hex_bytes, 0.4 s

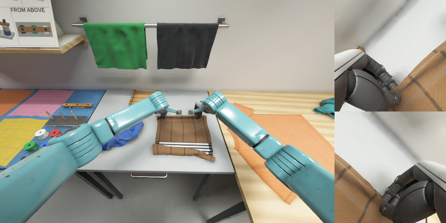R 165 518 481, 0 100 2, 1 -2 100, 0, tips 16 42 121, 21 55 123, 4 57 123. L -19 518 481, 0 100 2, -1 2 -100, 0, tips 15 -41 122, 20 -55 123, 5 -56 123. Base. Head 0 45. Camera 1291, 0 71 71, 100 0 0

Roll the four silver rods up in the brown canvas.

7FF8137F5800800800FFF8058197FA7FD7E77FD8007ED8008027ED7FF800800800FE67FA7E77F980480F804800800800800800800800800
